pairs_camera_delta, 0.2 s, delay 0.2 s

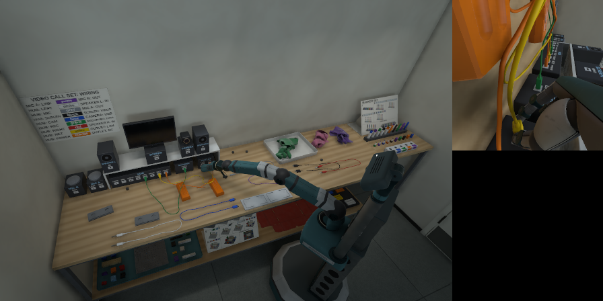R -158 117 1740, -30 -6 95, -95 15 -29, 2, tips 13 32 125, 25 52 126, 7 45 62. Base. Camera 1282, 3 -75 -66

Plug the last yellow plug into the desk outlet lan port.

position x=-1 y=+0 z=+0 rotation rx=+0.1 ry=-0.1 rz=+0.1 grip=-2 thumb thumb_x=+9 thumb_y=+20 thumb_z=-6 index index_x=-5 index_y=-17 index_z=-8 middle middle_x=+0 middle_y=+0 middle_z=+0 | base forward=+0 left=+0 turn_left=+0.1
